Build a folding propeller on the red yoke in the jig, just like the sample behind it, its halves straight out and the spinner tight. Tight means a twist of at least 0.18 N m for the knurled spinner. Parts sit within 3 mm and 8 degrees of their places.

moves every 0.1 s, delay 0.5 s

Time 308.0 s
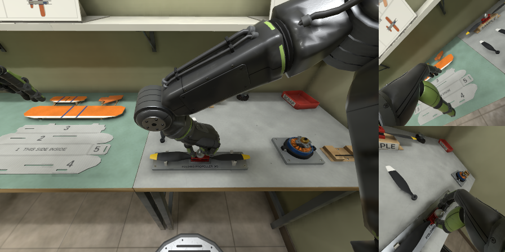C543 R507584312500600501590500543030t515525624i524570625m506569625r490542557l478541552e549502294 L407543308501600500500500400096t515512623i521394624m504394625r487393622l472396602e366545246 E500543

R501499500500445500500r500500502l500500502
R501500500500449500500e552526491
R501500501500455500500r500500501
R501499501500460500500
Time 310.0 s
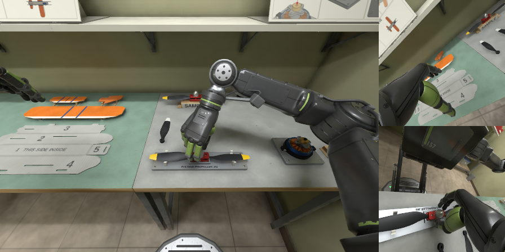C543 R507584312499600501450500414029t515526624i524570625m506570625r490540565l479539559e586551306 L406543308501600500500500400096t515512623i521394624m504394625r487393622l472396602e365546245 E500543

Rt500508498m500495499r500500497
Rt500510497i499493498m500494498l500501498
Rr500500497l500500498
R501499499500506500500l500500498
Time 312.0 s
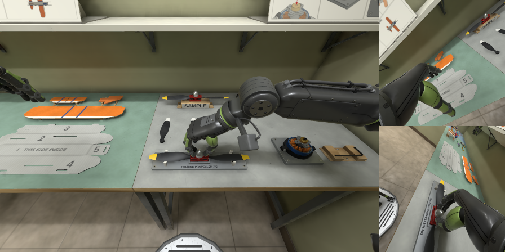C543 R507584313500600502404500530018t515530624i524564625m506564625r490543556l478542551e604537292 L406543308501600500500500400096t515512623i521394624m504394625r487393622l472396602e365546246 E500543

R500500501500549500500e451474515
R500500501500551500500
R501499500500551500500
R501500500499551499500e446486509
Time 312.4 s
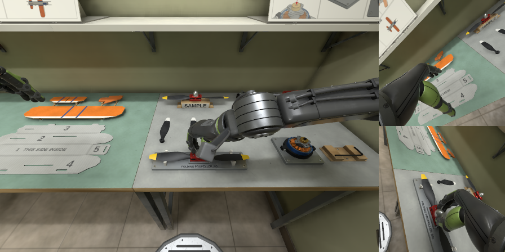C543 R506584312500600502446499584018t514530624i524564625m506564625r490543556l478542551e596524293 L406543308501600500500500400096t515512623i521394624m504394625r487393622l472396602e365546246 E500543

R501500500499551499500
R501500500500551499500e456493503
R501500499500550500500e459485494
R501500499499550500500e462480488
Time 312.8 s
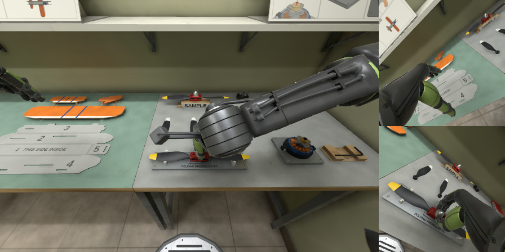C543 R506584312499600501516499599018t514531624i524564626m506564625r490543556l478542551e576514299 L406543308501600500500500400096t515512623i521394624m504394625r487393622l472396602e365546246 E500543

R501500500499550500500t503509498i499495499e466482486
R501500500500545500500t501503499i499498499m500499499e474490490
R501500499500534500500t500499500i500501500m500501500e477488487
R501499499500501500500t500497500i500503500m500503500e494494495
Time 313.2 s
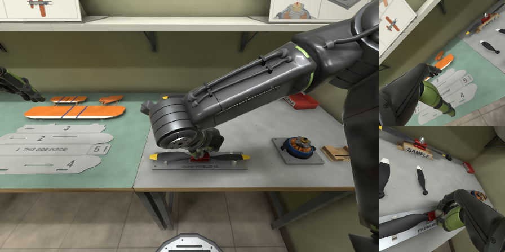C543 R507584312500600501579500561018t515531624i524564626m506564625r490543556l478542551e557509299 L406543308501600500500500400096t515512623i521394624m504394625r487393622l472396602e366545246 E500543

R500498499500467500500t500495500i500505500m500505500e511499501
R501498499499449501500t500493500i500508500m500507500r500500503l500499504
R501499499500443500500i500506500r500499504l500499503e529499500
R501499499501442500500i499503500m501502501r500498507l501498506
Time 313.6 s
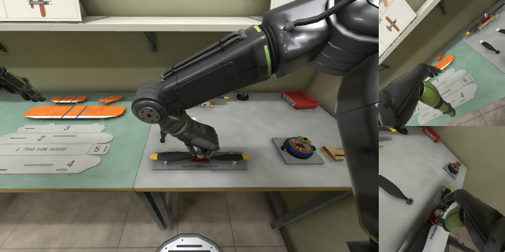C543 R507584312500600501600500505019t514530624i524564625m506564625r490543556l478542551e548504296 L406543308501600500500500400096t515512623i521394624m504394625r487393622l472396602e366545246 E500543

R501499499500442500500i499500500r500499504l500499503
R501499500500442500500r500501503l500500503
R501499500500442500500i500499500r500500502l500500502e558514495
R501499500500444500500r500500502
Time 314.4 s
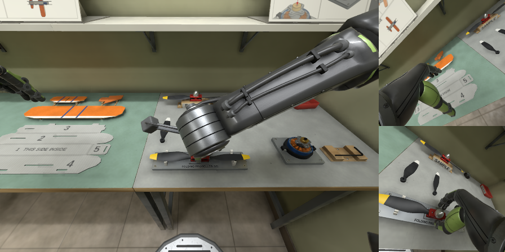C543 R506584312500600501515499599035t514522624i523572626m507571626r490542563l478540557e570504294 L406543308501600500500500400096t515512623i521394624m504394625r487393622l472396602e366545246 E500543

R501499501500461501500r500500501
R501499501500463500500
R501499501500463500500e510537510
R501500501500460500500e505553518
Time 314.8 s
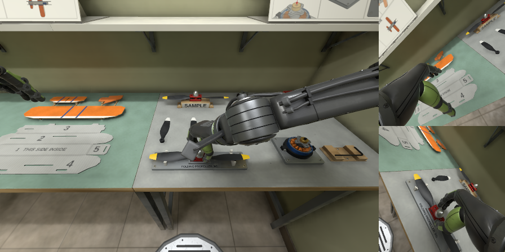C543 R507584312501600501442499581034t514522624i524571626m507571626r490541565l479539559e593514290 L406543308501600500500500400096t515512623i521394624m504394625r487393622l472396602e365546246 E500543

R502501501500457500500e496558522
R502500500501454500500e484554524
R501500500501448500500
R500500500500443500500i500499500m500499500
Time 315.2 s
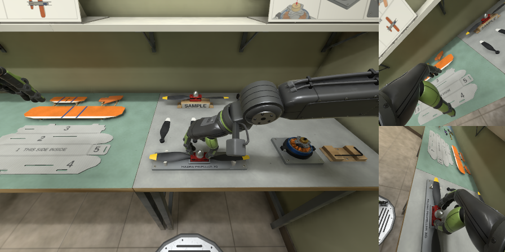C543 R506583312500600502407500537034t514522624i524571626m507571626r490540566l479540559e602523288 L406543308501600500500500400096t515512623i521394624m504394625r487393622l472396602e365546246 E500543

R500499500500441500500t501505500i500497500m500497499r500500499
R500500500500442500500i500494500m500494500r500499500e450501523
R500500499501445499500t501510501r500500501
R500500499501453499500t500503500i500494500m500495500r500500501e459493513
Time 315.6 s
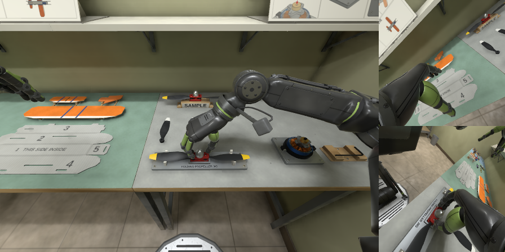C543 R507583312500600502404500472034t514522624i524571626m507571626r490540566l479540559e601546297 L406543308501600500500500400096t515512623i521394624m504394625r487393622l472396602e365545246 E500543

R501500499501473499500t500504500i500494500m500495500
R501500499501490499500t500502499i500498499m500498499r500500499
Rt500508498i499497499m500497499r500500497l500500498
Rt501512496i499497498m499497498
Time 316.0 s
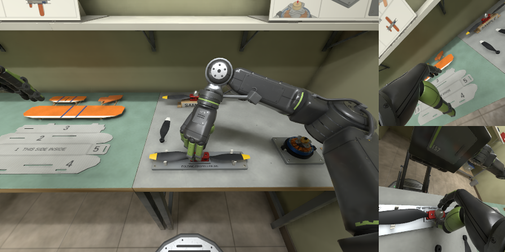C543 R507583312498600501468500405024t515527624i524566626m507566625r490540566l479540559e578551309 L406543308501600500500500400096t515512623i521394624m504394625r487393622l472396602e366545246 E500543

R501500500501504500500i499496499r500500497l501500497
R501500499501518500500t501512497i499494498m500494498r500500497e515498496
R502499499500533500500i499493498r500500497l501500498
R502499499500542500500r500500497l500500498
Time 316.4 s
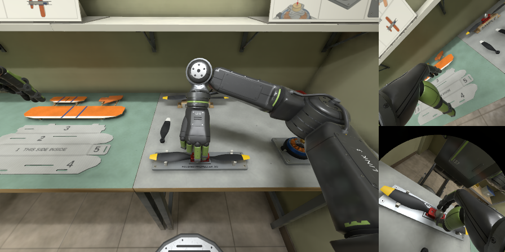C543 R507584312499600501492501400020t515529624i524564625m507563625r490540565l479540559e572551311 L406543308501600500500500400096t515512623i521394624m504394625r487393622l472396602e366546246 E500543

R501500499500548501500r500500497l500500498e541497483
R501500499500550501500l500500498
R501499499500550501500r500501497l500501498
R501500500500550500500e534487478
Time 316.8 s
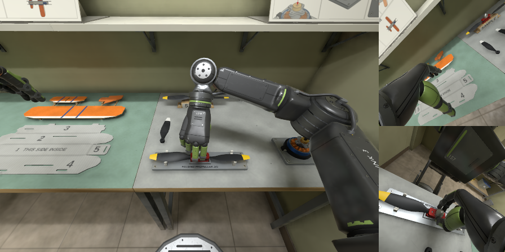C543 R507584312500600502467501406018t515530624i523564625m506563625r490540562l479540556e579550309 L406543308501600500500500400096t515512623i521394624m504394625r487393622l472396602e366546246 E500543

R501500500500550501500
R501500499501547501500r499501499l500501499e521477480
R501500499500543501500
R501499500500542501500
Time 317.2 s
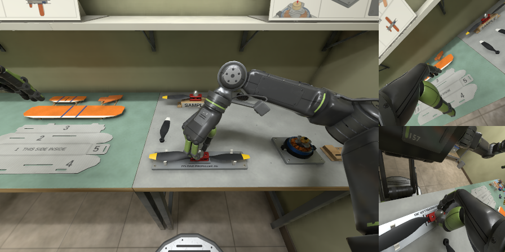C543 R507583313500600502417501444018t514530624i524563625m507563625r491540559l479540553e591548303 L406543308501600500500500400096t515512623i521394624m504394625r487393622l472396602e365545246 E500543

R501500500500541500500t502512497r500502499l500501499e497476496
R500500500500541500500e489471500
R500500500500543501500
R501500500500544501500
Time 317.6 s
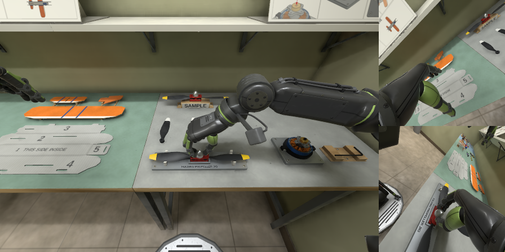C543 R507584313500600503401500512018t515530624i524563625m507563625r490541557l479541552e603542294 L406543308501600500500500400096t515512623i521394624m504394625r487393622l472396602e365546246 E500543

R501500500500546501500e462475514
R500500500500549500500
R500500501500551500500
R501499501500551500500e446482513
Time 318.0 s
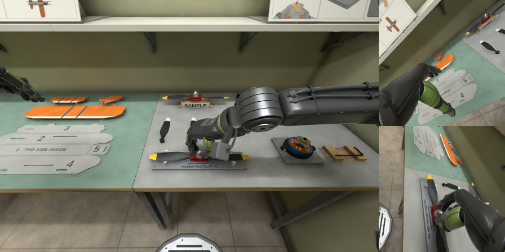C543 R507584313501600502431499573018t515530624i524563625m507563625r490543556l478542551e600528293 L406543308501600500500500400096t515512623i521394624m504394625r487393622l472396602e365546246 E500543

R501500500500551500500
R500500500500551500500e451489506
R500500500500550500500t503512497m499493497e455483497
R501500500500550500500e459476489
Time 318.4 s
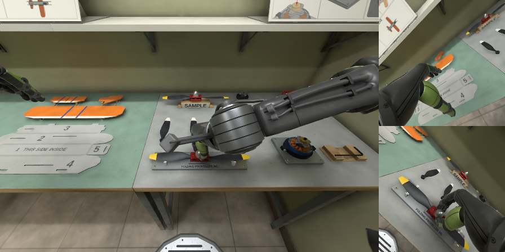C543 R507584312500600501486499599018t515530624i524563625m507563625r490543556l478542551e587521298 L406543308501600500500500400096t515512623i521394624m504394625r487393622l472396602e365546246 E500543

R501500499500551501500e463479487
R501500499500550501500t503510497i499496499m500495498e467483487
R500500500499546501500t501504499i500498499m500498499e474490491
R500500500499537500500t499499500i500501500m500501500e475486486
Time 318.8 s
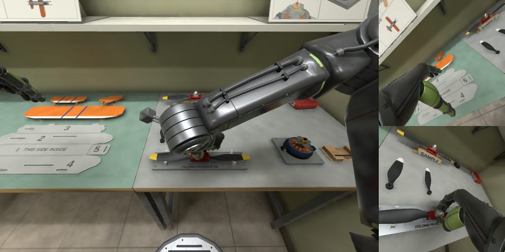C543 R507584312500600501565499576018t514530624i524563625m506563625r490543556l478542551e561512301 L406543308501600500500500400096t515512623i521394624m504394625r487393622l472396602e366545246 E500543

R500499500500505500500t499497500i500503500m500503500e491492493
R500498499500470501500t500495500i500505500m500505500e510498500
R501499499500450500500t500493500i500507500m500508500r500499502l500500502
R501499499500443500500t501495500i500505500m500506500r500498506l501498505e528500501
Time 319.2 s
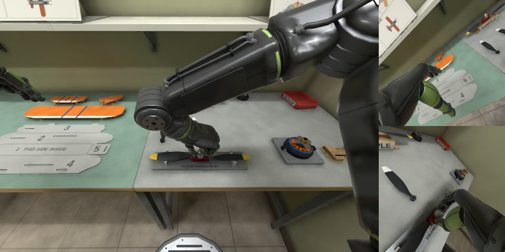C543 R507584312500600501598500521018t516530624i523563625m506563625r490543556l478542551e550505297 L406543308501600500500500400096t515512623i521394624m504394625r487393622l472396602e366545246 E500543

R501498499500442500500r500499504l501497506
R501499499500442500500r500497504l500499503
R501499499500442500500r500498504l500500502
R501499500500442500500l500500502e558513495
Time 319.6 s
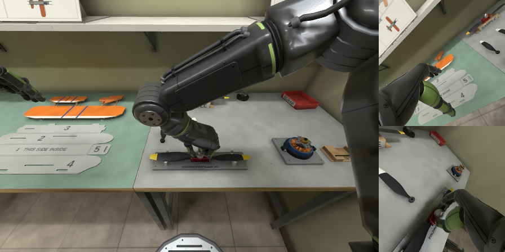C543 R507584312500600500596500530026t514526624i524567625m506567625r490543556l478542551e548502294 L407543308501600500500500400096t515512623i521394624m504394625r487393622l472396602e366545246 E500543

R502499500500443500500
R502500500500444500500r500501502e560525490
R502500500500449500500l500500501
R502499501500456500500
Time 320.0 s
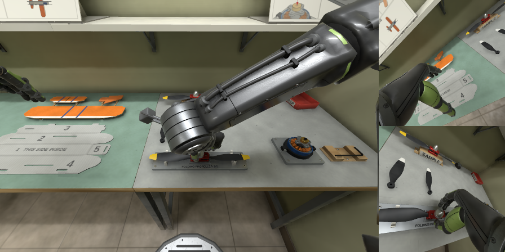C543 R506584312500600501528499596034t515522624i524571625m506572625r490539562l478540556e569504294 L406543308501600500500500400096t515512623i521394624m504394625r487393622l472396602e366545246 E500543

R501499501500460501500
R501499501500461501500l501499501
R501499501500463500500
R501499501500463500500e509534509
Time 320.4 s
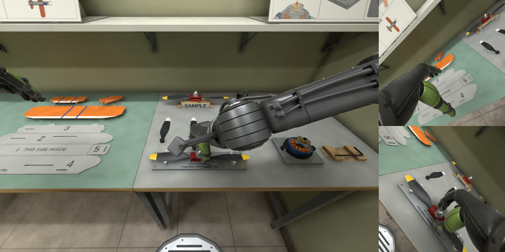C543 R507584312501600501456499590035t515522624i524571625m506572625r490540565l478540558e588511291 L406543308501600500500500400096t515512623i521394624m504394625r487393622l472396602e365546246 E500543

R501500501500460500500e505550517
R502501501500457500500e496558522
R501500500500454500500e483554525
R501500500500448500500
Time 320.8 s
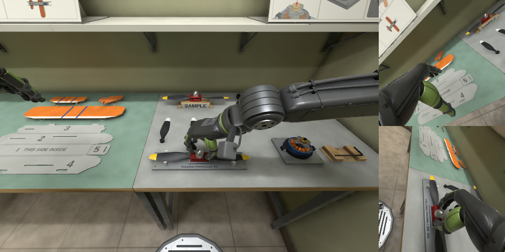C543 R507584312500600502413499549035t515522624i524571625m506572625r490540566l479539559e602521288 L406543308501600500500500400096t515512623i521394624m504394625r487393622l472396602e365546245 E500543

R500500500501443500500i500501500
R500499500501441500500t500505500i500499500m500498500r500500499l500500499
R500500500500442499500i500495500m500494500r499500500l499500500e450502523
R500500499500445499500t500510500i500489500m500489500r500500501l500500501
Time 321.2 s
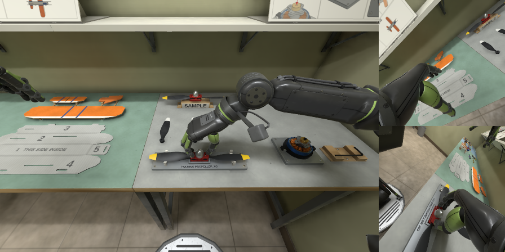C543 R507584313500600501402500482035t515522624i524571625m506572625r490540566l479539560e601546297 L406543308501600500500500400096t515512623i521394624m504394625r487393622l472396602e365546245 E500543

R500500499501453499500t500502500i500499500m500499500r500500501l501500500e459494513
R501500499501473499500t500507499i500498500m500498499r500500498l501500498
R501500499501490499500t500511497i499497499m500497498r500500497
Rt500512497m500495498r500500497l500500497
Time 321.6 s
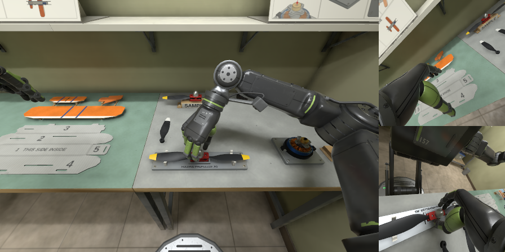C543 R507583313499600501449500414029t515525624i524570625m506570625r490540565l479539559e583552307 L406543308501600500500500400096t515512623i521394624m504394625r487393622l472396602e365545246 E500543

Rt501511497i499494499m500494499r500500497
R501500499501504500500r500500497l501501497e503495499
R501499499501516500500r500500497
R502499499500530500500m500495498r500500497l501501498
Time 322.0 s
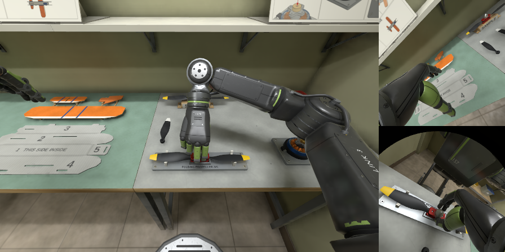C543 R507584312499600500492500400020t515531624i524566625m506565625r490540564l479539558e572551311 L406544308501600500500500400096t515512623i521394624m504394625r487393622l472396602e366546245 E500543

R502500499500540501500t501510497r500501497l500500498
R501500499500545501500e538497485
R501500499500547500500i500496498r500501498l500500498
R501499499501547500500
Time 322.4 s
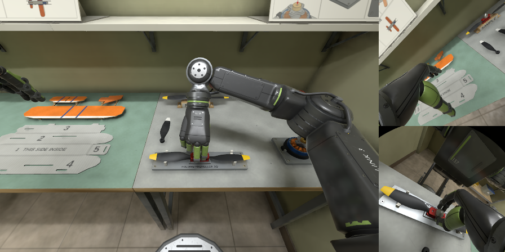C543 R507584313499600501487501401019t515531624i523565625m506564625r490540561l479540555e573549311 L406543308501600500500500400096t515512623i521394624m504394625r487393622l472396602e366545246 E500543

R501499499501546501500m500496499r499501498l500501499
R501499499500546501500l500501499e529485479
R500499499500546501500r500501499
R500499499500545501500r500502499l500501499
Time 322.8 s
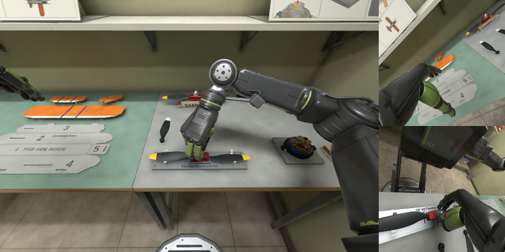C543 R507584313500600502426501432019t515530624i524564625m506564625r490541558l479540553e590548304 L406543308501600500500500400096t515512623i521394624m504394625r487393622l472396602e365545246 E500543

R500499499500543501500t502508498i499497500
R500499500500542501500t503509498
R500499500500542500500t503510497
R500500500500542500500
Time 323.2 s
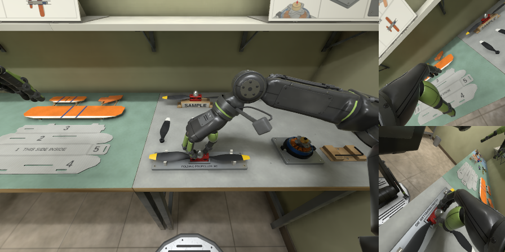C543 R507584313501600502401501486019t515531624i524565625m506564625r490541556l478541551e600545297 L406543308501600500500500400096t515512623i521394624m504394625r487393622l472396602e365546246 E500543

R500500500500544500500t502511497i499495499m500495498
R500499500500546501500
R500499501500547500500
R501499501500547500500
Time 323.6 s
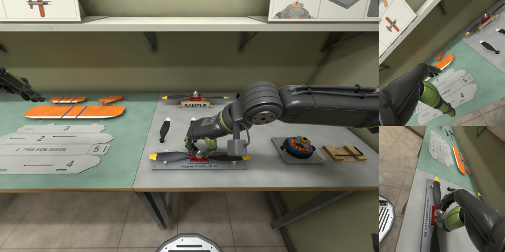C543 R507584312501600502416499555019t515530624i524565625m506564625r490543556l478542551e603535292 L406543308501600500500500400096t515512623i521394624m504394625r487393622l472396602e365546246 E500543

R501499501500545500500t504511497i499496499
R501500500500541499500
R501500500500530499500
Rt508511498
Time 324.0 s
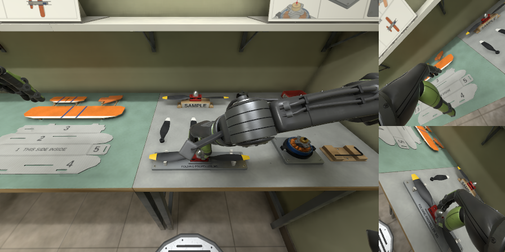C543 R507584312500600502460498592018t514531624i524564625m507564625r490543556l478542551e595529296 L406543308501600500500500400096t515512623i521394624m504394625r487393622l472396602e365546246 E500543

R501500500500504499500
hold
hold
R501500500500500500500t509511497
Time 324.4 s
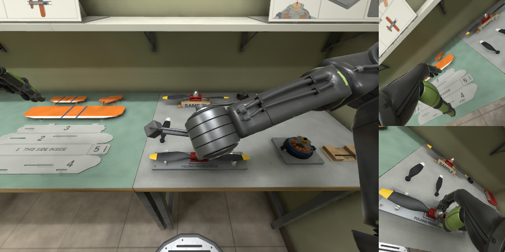C543 R507584312500600502520498598018t512531623i524564625m507564625r490543556l478542551e577523303 L406543308501600500500500400096t515512623i521394624m504394625r487393622l472396602e366546246 E500543

hold
hold
R500500501
Rt505506499i499496499m499498500
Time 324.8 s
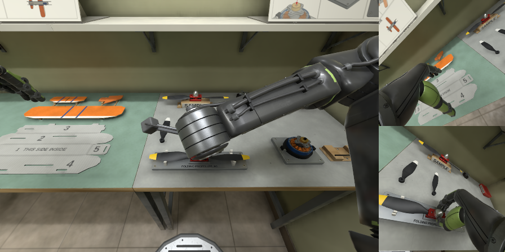C543 R507584312500600502527498596017t512531624i524564625m507563624r490543556l478542551e573522304 L406543308501600500500500400096t515512623i521394624m504394625r487393622l472396602e365546246 E500543

R499500501499501500500t501501500i500499500m500499500
R499500501498501500500t500498500i500502500m500502500
Rt501497500i500504500m501504500
Rt502493500i500508500m500508500r500499501l500499501
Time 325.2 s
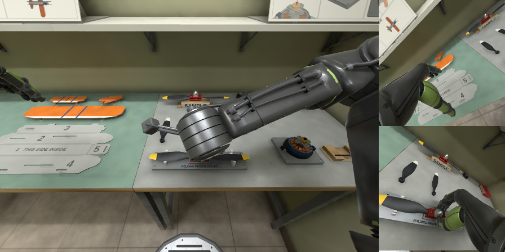C543 R507584312500600503527497596017t513532624i524565625m507562624r490543556l478542551e573522304 L406543308501600500500500400096t515512623i521394624m504394625r487393622l472396602e365546246 E500543

Rt503492500i500505500m500509501r500499502
R501500499m500505501r500498506l501498505
Rt501498500r500499504l501499504
Rl501499506
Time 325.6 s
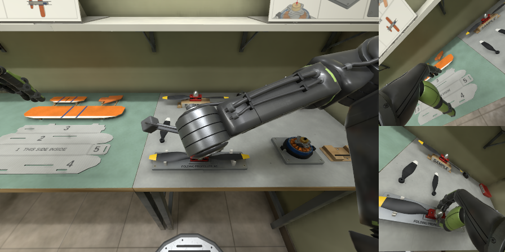C543 R507584313500600501527499596021t512529624i524566625m506564624r490543556l478542551e573522304 L406543308501600500500500400096t515512623i521394624m504394625r487393622l472396602e365546246 E500543

Rr500498503
Rt500505500i500495500m500495500r500499505l500499504
hold
R501500499i500495500m500495500
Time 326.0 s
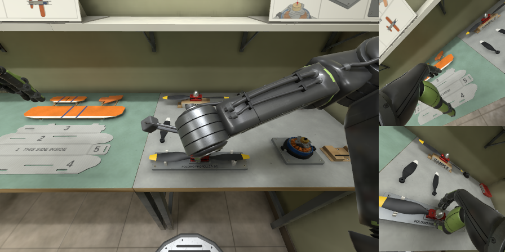C543 R507584312500600501527499596035t515522624i524571625m507572625r490541560l478540554e573522304 L406543308501600500500500400096t515512623i521394624m504394625r487393622l472396602e366546246 E500543

Ri500498500m500499500
Rt501506499i499496499m500497499r500500499l501500498
Rt501500500i500499500m500499500r500500501l501500500
Rt500500501i500501500r500500501
